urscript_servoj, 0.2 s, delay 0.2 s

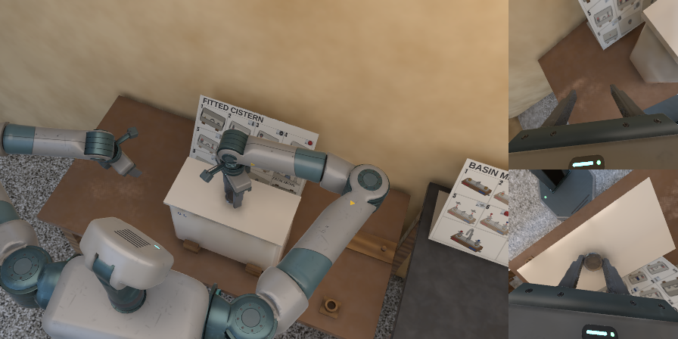R joints 90 33 -88 121 -89 92 -41, 495 -106 301, 0 0 -100, 77 63 0, 47. L joints 88 53 -95 132 -118 82 48, 552 239 268, 38 0 -92, -52 -83 -22, 83. Torso joints 756. Base. Camera -211 -263 1643, 52 7 -85, 20 -98 4
servoj([1.5669, 0.5689, -1.5353, 2.1127, -1.5600, 1.6000, -0.7126]) # right
rq_move(161) # right
servoj([1.5294, 0.9234, -1.6564, 2.3025, -2.0640, 1.4337, 0.8308]) # left
rq_move(89) # left
set_torso([0.756])
set_base([0.000, 0.000, 0.0000])

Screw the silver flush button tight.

servoj([1.5843, 0.5676, -1.5468, 2.1093, -1.5469, 1.5917, 0.3417]) # right
rq_move(163) # right
servoj([1.5355, 0.9239, -1.6531, 2.3038, -2.0554, 1.4369, 0.8294]) # left
set_torso([0.752])
set_base([0.000, 0.000, -0.0003])
